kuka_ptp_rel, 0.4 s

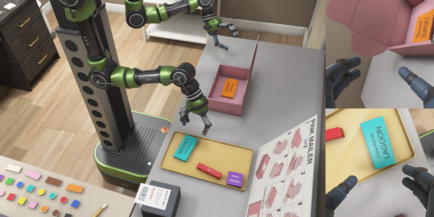R joints -2 -5 111 -20 -72 -160, 483 -258 100, -5 -11 -99, -94 35 0, 75, tips 0 -47 146, 12 45 147, -12 45 147. L joints 27 -12 113 36 -92 -38, 508 245 157, 84 -45 -31, -43 -20 -88, 63, tips 0 41 145, 12 -40 146, -12 -40 146. Torso joints 694. Base. Camera 715 -1003 1096, -29 60 -75, 93 35 -9

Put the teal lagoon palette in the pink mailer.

R: PTP_REL {A1 4.49, A2 -1.79, A3 1.03, A4 0.66, A5 1.77, A6 -2.83}
R: GRIP(77.1)
L: PTP_REL {A1 0.01, A2 0.04, A3 -0.06, A4 0.00, A5 0.00, A6 -0.01}
L: GRIP(63.1)
